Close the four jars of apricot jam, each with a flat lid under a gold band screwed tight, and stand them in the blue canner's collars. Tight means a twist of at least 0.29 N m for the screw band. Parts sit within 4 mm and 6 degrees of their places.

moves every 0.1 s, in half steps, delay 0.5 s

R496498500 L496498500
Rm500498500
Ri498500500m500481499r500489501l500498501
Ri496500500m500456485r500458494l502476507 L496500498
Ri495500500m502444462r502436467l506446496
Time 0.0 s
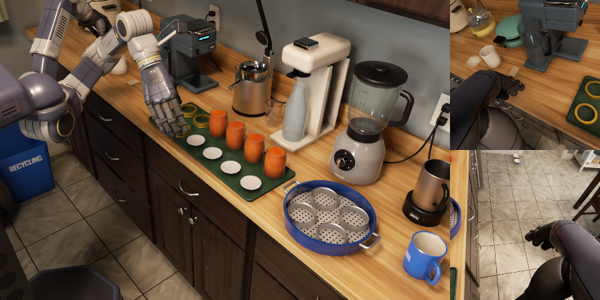C536 R473626462535592516517511402096t515488623i521606624m504606625r487607622l472604602e408618530 L407624567532595494502493400096t515512623i521394624m504394625r487393622l472396602e374628490

Rm502458456r503448447l507439468
Ri498500500m502482468r502476456l504462454
Rl502488463
Rm500499494l500500483
Rm500500496r500501495l501500494
Rr500501496 Lm500502500
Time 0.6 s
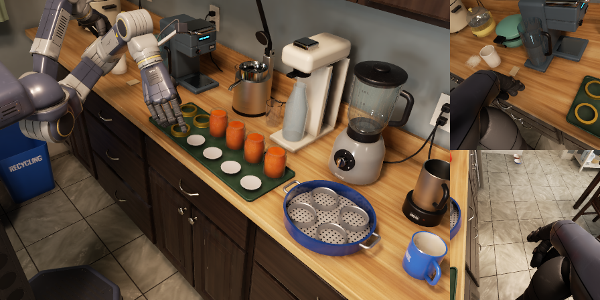C536 R473626462535592516517511402073t515488623i516605624m505548592r489543591l477551598e408618530 L407624567532595494502493400096t515512623i521394624m504394625r487393622l472396602e374628490

Li498500500m500519499r500511501l500502501
Li496500500m500544485r500542494l502524507
Li495500500m502555462r502564467l506554496
Lm502542456r503552448l507561468
Li498500500m502518468r502524456l504538454
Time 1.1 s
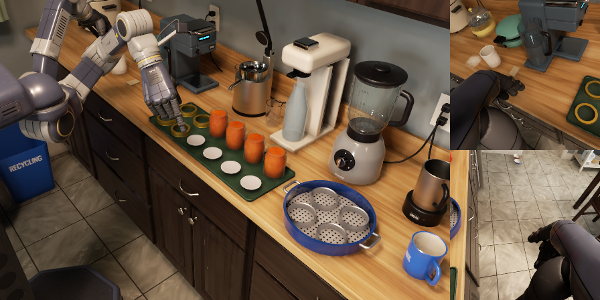C536 R473626462535592516517511402072t515488623i516605624m506544575r490540567l479539560e408618530 L407624567532595494502493400096t515512623i521394624m504394625r487393622l472396602e374628490

Ll502512463
Lm500501494r500500495l500500483
Lm500500496r500499495l501500495
R498494498 L498494500r500499496
R498480498e500484500 L498480500l500500499e502480500
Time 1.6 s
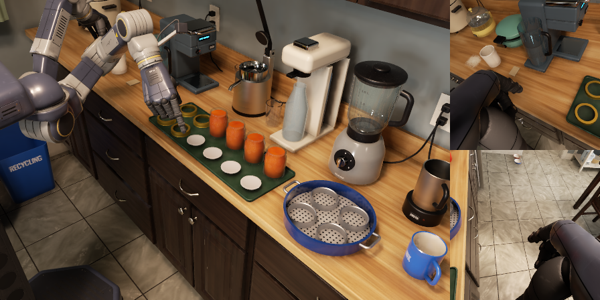C536 R473626462535592516517511402072t515488623i516605624m506544575r490540567l479539559e408618530 L407624567532595494502493400071t515512623i516396624m506456582r490461575l478461577e374628490

R496468498e498470500 L496468498r500500499l500500499e500468500
R496466498e498470502 L496468498e500470502
R496478498e500480502 L496478498e500480502
R496492500
hold
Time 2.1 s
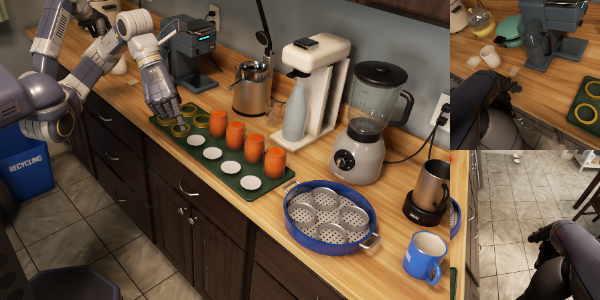C536 R474624462535592516517511402072t515488623i516605624m506544575r490540567l479539559e408617530 L407622567532595494502493400072t515512623i516395624m506456575r490459567l479461560e374626490

hold
hold
hold
B500499499
B501494498
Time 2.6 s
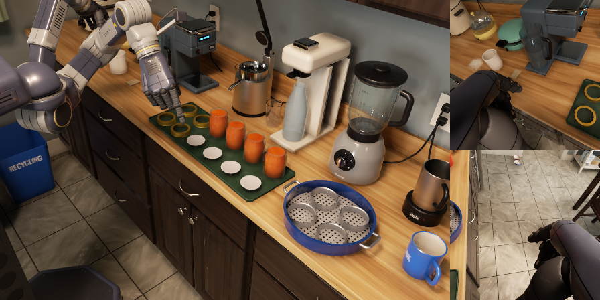C536 R473620462535592516517511402072t515488623i516605624m506544575r490540567l479539559e408612530 L407618567532595494502493400072t515512623i516395624m506456575r490460566l479461560e374621490

B502486495
B503479492
B505472490
R505502493 B506465487
B506459485
B507454483
